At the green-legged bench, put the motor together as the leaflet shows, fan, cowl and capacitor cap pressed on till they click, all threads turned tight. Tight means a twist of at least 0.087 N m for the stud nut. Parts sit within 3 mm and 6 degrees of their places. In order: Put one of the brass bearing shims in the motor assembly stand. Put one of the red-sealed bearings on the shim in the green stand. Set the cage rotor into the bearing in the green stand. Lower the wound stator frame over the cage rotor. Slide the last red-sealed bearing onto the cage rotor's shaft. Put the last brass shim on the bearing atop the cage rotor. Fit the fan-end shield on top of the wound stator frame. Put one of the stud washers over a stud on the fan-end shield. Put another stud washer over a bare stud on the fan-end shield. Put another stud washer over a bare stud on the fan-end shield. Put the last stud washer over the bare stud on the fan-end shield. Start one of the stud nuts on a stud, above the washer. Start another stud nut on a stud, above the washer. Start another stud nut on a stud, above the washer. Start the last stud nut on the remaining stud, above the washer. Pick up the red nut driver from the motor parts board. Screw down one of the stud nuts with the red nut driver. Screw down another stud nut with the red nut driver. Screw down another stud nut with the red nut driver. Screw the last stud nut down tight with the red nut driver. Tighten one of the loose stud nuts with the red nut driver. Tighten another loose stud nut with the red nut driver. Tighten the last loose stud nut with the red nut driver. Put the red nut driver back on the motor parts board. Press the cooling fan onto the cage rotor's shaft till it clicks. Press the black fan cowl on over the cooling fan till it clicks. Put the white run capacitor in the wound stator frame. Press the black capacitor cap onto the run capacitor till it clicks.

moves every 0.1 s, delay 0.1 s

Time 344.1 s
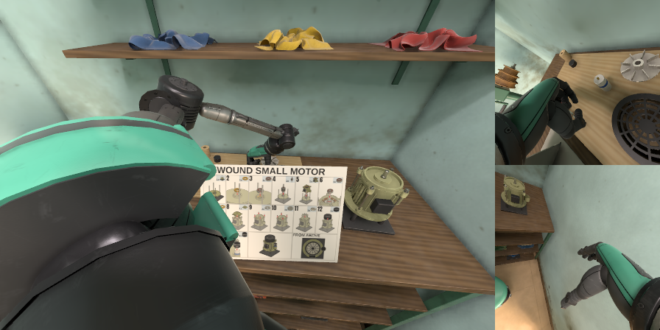C539 R609524184500600500576500565096t515488623i521606624m504606625r487607622l472604602e564536115 L513618394495600497578502438005t518467606i518439608m507457574r490460566l479461560e465534348 E557539

L462521505499481501500
L462520504499481501500
L463519503499482500500
L467517502500484500500
L473514502500487500500
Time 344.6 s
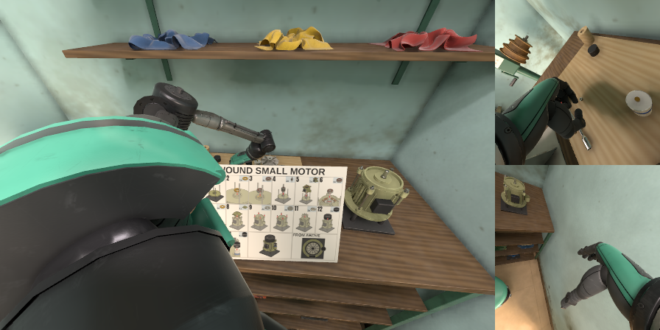C539 R609524184500600500576500565096t515488623i521606624m504606625r487607622l472604602e564536115 L495628396496600495593502464005t518467606i518439608m507457574r490460566l479461560e461538348 E557539

L480510501500490501500
L485508501499492501500
L491505500499495500500
L494503500500497500500
L497501500
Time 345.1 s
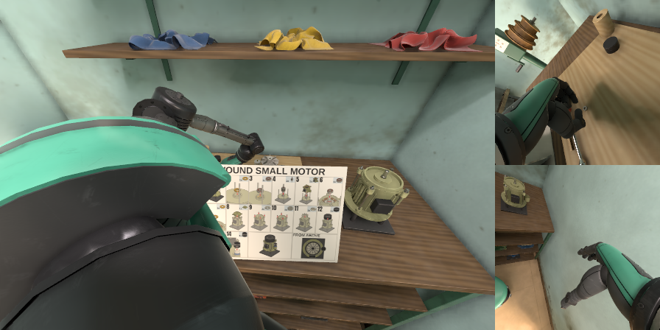C539 R609524184500600500576500565096t515488623i521606624m504606625r487607622l472604602e564536115 L484635397497600493599502484005t518467606i518439608m507457574r490460566l479461560e460540347 E557539

hold
hold
L500500500
L500501500
L500506500
L501511499
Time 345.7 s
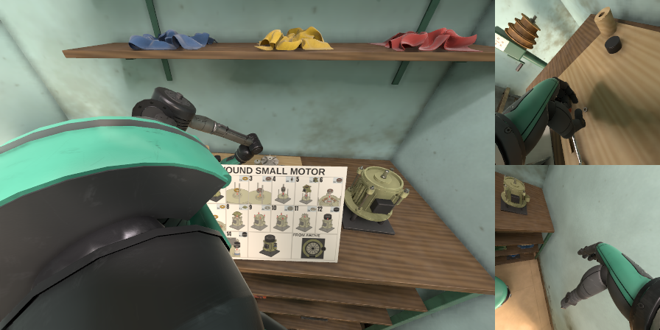C539 R609524184500600500576500565096t515488623i521606624m504606625r487607622l472604602e564536115 L483635397496600493599503485005t518467606i518439608m507457574r490460566l479461560e459540347 E557539

L501514499
L501514499
L500511500
L500508500
L500504500
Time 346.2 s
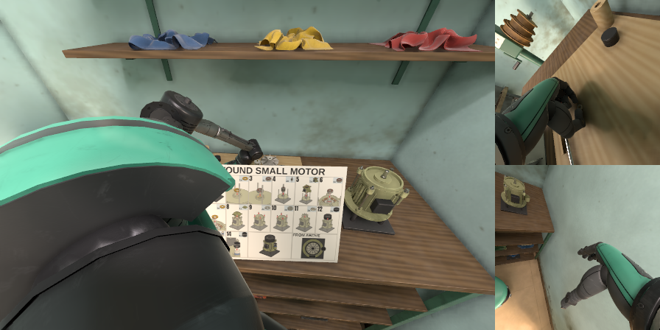C539 R609524184500600500576500565096t515488623i521606624m504606625r487607622l472604602e564536115 L483641396496600493599503485005t518467606i518439608m507457574r490460566l479461560e463542348 E557539

L500502500
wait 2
Lt500500501
Li500501501
Lt500498501i500502501
L500500500499500499500t500496500i501505500
L500500500
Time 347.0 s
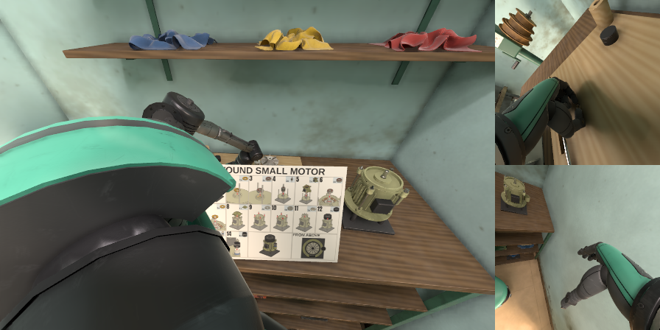C539 R609524184500600500576500565096t515488623i521606624m504606625r487607622l472604602e564536116 L483642397497600494599502485004t518467607i518439608m507457574r490460566l479461560e464543348 E557539

Li501505500
Lt500502500i499500500
L500500500t500500499i500502499m500500499r500500499l500500499
Lt500498498i500503498m500500497r500500497l500500497
hold
